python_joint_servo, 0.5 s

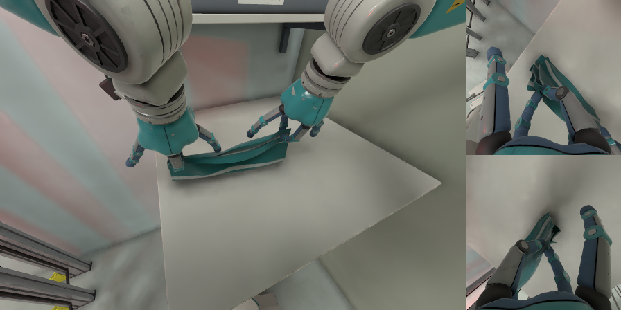R joints 74 50 -89 118 -127 66 91, 437 -152 101, 35 10 -93, -93 -1 -36, 0, tips 0 -6 123, 75 0 122, 0 7 123, -75 0 121. L joints 90 27 -101 114 -119 77 124, 388 71 101, 36 11 -93, 91 17 37, 0, tips 0 3 123, 81 0 120, 0 -11 122, -75 0 122. Torso joints 498. Base. Head -6 42. Camera 159 -8 298, 74 -8 -67, -10 -99 0
right.servo_j([1.285, 0.879, -1.556, 2.056, -2.218, 1.145, 1.592])
right.gripper.move(0.000)
right.move_thumb(0.000, -0.006, 0.123)
right.move_index(0.075, 0.000, 0.122)
right.move_middle(0.000, 0.007, 0.123)
right.move_ring(-0.075, 0.000, 0.121)
left.servo_j([1.566, 0.467, -1.762, 1.984, -2.077, 1.341, 2.166])
left.gripper.move(0.000)
left.move_thumb(0.000, 0.003, 0.123)
left.move_index(0.081, 0.000, 0.120)
left.move_middle(0.000, -0.011, 0.122)
left.move_ring(-0.075, 0.000, 0.122)
torso.move(0.498)
base.move(0.000, 0.000, 0.000)
head.move(-0.104, 0.734)

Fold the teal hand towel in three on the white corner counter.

right.servo_j([1.160, 0.886, -1.627, 2.190, -2.452, 1.188, 1.745])
right.move_thumb(0.000, 0.021, 0.101)
right.move_index(0.076, 0.000, 0.122)
right.move_middle(0.000, -0.028, 0.090)
right.move_ring(-0.075, 0.000, 0.122)
left.servo_j([1.479, 0.337, -1.826, 2.030, -2.201, 1.416, 2.354])
left.move_thumb(0.000, -0.023, 0.101)
left.move_index(0.085, 0.000, 0.117)
left.move_middle(0.000, 0.025, 0.092)
left.move_ring(-0.076, 0.000, 0.122)
torso.move(0.497)
base.move(0.000, 0.000, 0.001)
